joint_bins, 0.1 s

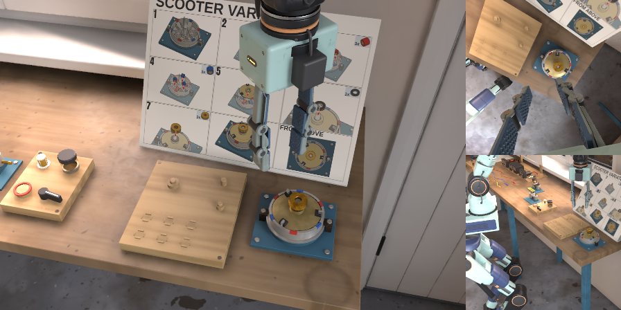R joints -2 27 -32 92 14 66 83, 499 -189 978, -1 -1 -100, 90 -43 0, 48. Torso joints 287. Camera 86 -389 1415, 59 40 -71, 55 -84 -1

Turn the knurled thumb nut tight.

done
